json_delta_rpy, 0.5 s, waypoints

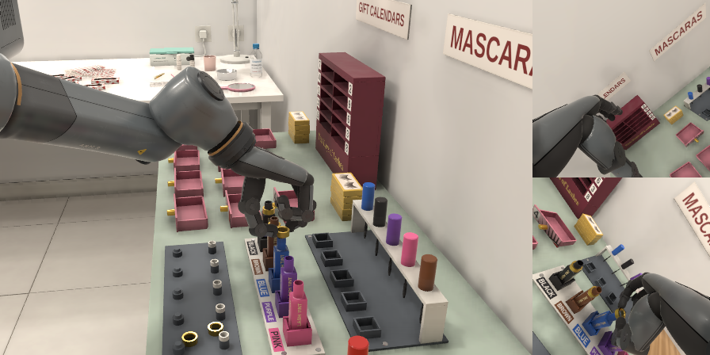R 546 -282 86, 10 -23 -97, 97 22 5, 6, tips 17 30 107, 25 60 109, 6 44 70, -13 40 62. L 544 114 392, 0 0 -100, -100 0 0, 96, tips 17 13 122, 29 -106 123, 6 -107 125, -18 -107 121. Base. Camera 442 -925 448, 11 91 -39, 99 -12 0

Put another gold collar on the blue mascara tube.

{"right": {"position": {"x": -0.6, "y": 0.2, "z": -18.7}, "grip": 0.03, "thumb": {"thumb_x": 0.6, "thumb_y": 2.1, "thumb_z": -0.6}, "index": {"index_x": 0.0, "index_y": -1.9, "index_z": -0.7}, "middle": {"middle_x": 0.0, "middle_y": 0.0, "middle_z": -0.1}, "ring": {"ring_x": 0.1, "ring_y": 0.0, "ring_z": -0.1}}, "left": {"position": {"x": -0.1, "y": -0.2, "z": 0.2}, "rotation": {"roll": 0.0, "pitch": -0.1, "yaw": 0.0}}, "base": {"forward": -0.2, "left": 0.0, "turn_left": 0.0}}
